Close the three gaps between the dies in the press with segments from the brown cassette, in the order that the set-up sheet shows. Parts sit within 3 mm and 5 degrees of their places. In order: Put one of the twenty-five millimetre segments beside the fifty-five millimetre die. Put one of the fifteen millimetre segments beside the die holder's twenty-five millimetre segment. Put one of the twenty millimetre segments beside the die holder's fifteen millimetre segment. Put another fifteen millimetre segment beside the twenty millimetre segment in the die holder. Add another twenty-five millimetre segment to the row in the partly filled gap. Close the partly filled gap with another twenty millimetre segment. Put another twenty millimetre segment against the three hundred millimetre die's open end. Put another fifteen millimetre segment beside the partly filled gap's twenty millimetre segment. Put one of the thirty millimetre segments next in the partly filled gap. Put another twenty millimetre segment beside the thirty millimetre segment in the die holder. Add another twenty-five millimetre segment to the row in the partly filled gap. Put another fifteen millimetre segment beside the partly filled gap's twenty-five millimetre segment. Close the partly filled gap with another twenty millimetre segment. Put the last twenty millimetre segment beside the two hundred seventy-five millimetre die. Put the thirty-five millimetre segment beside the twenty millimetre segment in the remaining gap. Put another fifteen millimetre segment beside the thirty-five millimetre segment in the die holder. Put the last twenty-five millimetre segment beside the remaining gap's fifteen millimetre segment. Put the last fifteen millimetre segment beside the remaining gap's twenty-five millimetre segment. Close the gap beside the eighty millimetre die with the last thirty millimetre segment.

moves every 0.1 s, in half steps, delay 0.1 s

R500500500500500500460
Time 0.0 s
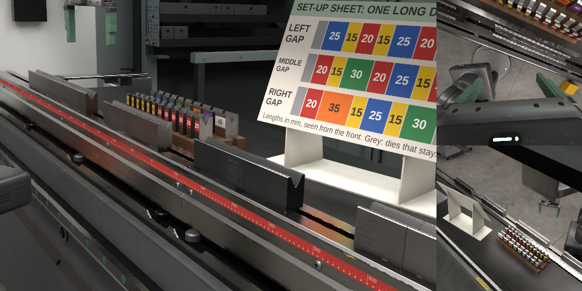C515 R426529572500600500586500449110e335456568

R502500498500502496460
R506498494501506492460
R511498487503510484500
R519498481506516476460
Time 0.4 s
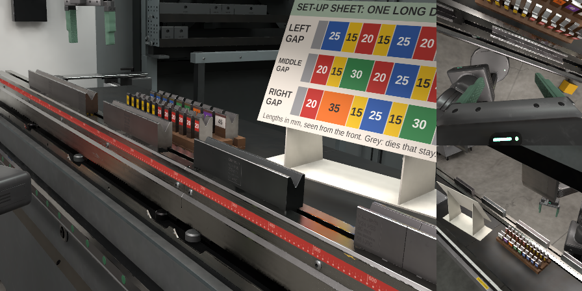C515 R427529571506600501584495446083e332456568

R524494472508520465472
R530494466507524459500
R533492462507528455500
R535492461509528455500
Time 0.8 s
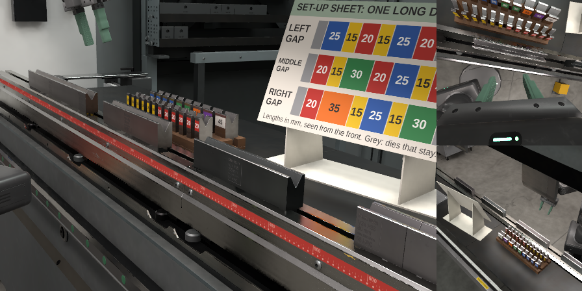C515 R432528565530595503572479434055e325457568

R532490464507526459500
R526492468506522466500
R518494477504516472500
R513494485505512480500
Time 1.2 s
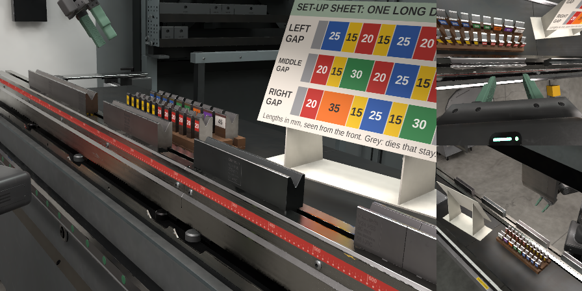C515 R439526557557582500549465420055e316459569

R509496489503508488500
R506498494499506492500
R504500498
hold
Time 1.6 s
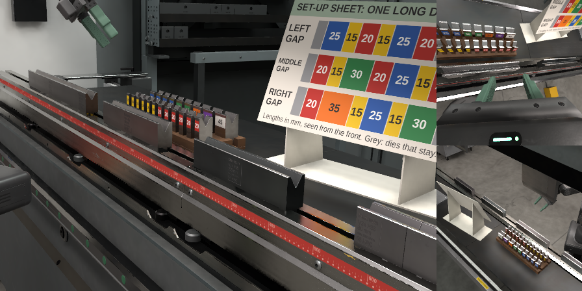C515 R440526555563578498543463418055e315459569

hold
hold
R500504502
R500516502e500518500
R500532502e498536500
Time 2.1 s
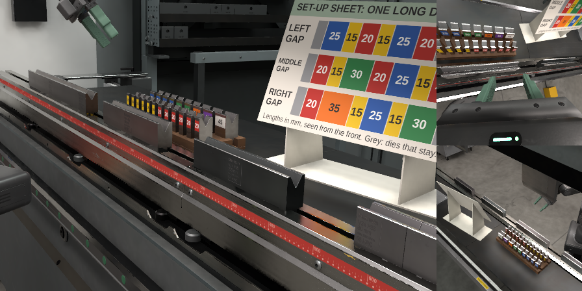C515 R441526555563578498543463418055e315459569

R500546500e500544500
R500554500e502542502
R500552502e502542502
R500544502e498542500
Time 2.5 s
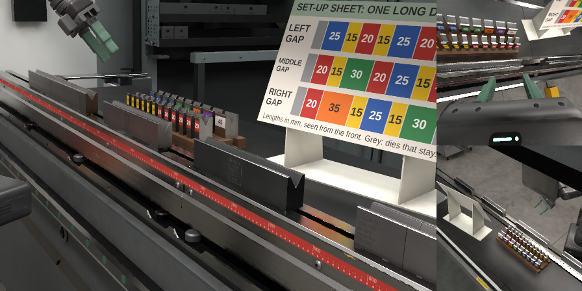C515 R441536555563578498543463418055e315468569

R498540502e498542500
R498538500e498542500
R500536500e498542500
R500528502e496542500
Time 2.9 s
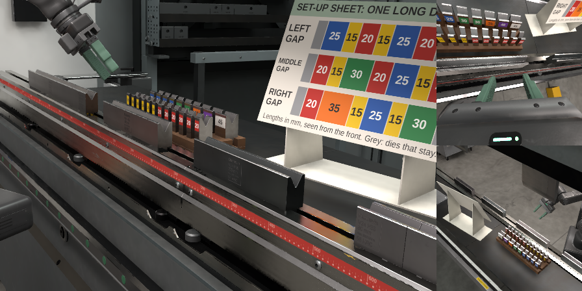C515 R440546555563578498543463418055e315479569

R500512502
hold
hold
hold
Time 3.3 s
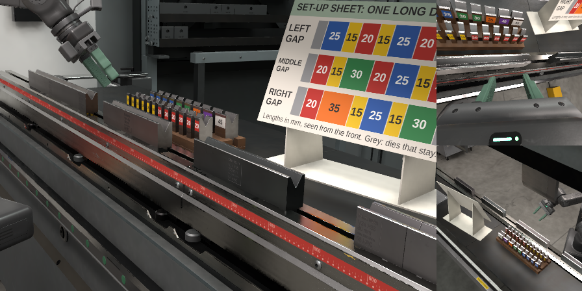C515 R440548555563578498543463418055e315482569

hold
R503502514504506502500
R506504530506516506500
R511506549509526509500
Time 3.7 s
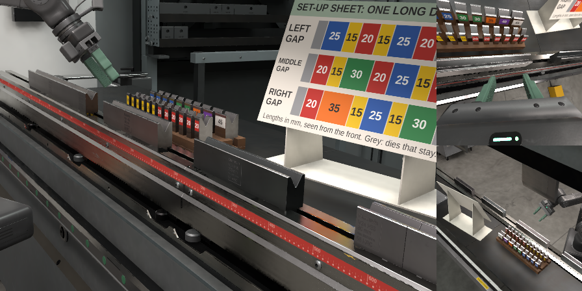C515 R441549558561579496539466415055e316482568

R515508567513536511500
R520512587517546515500
R521514601519552519500
R522514609521556521500
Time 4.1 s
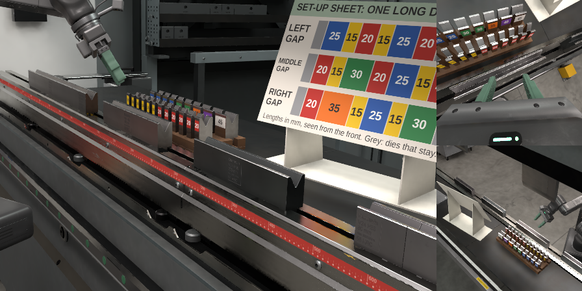C515 R445551575549586487512479403055e329479564

R522512609521558519500
R522514609521558519500
R520514611523556520500
R520512613523556520500
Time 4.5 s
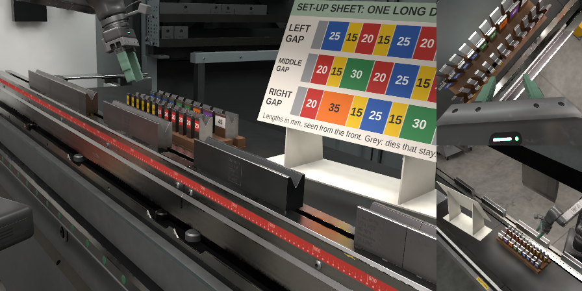C515 R450554599530594484472493404055e350478574

R520512611523558520500
R520512613523558520500
R520510609521556519500
R519508597519548517500
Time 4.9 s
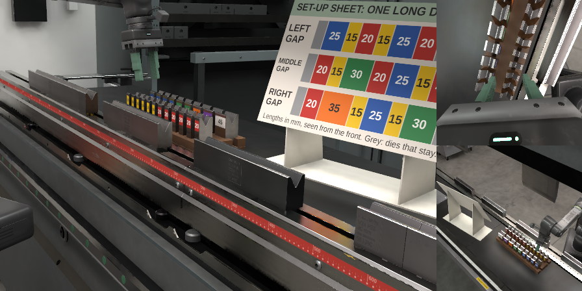C515 R454556623511599490435499424055e367481587

R516508579517540515500
R510504557515530511500
R505502540511520507500
R504500524506512504500
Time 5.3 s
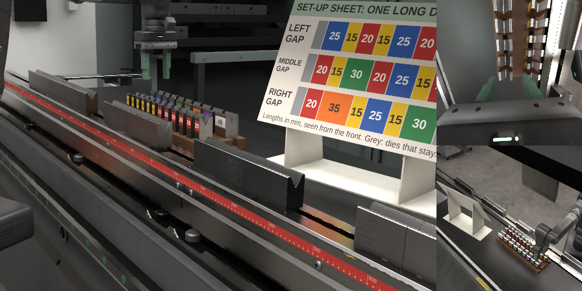C515 R457557636501600498419500442055e376485595

R501500514504506502500
hold
hold
R498498498500500500500
hold
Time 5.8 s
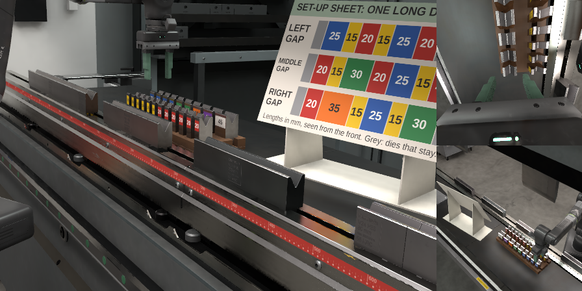C515 R458558638500600500417500444055e377486595

R498502498
R498516496
R498534496
R498556498500502500500
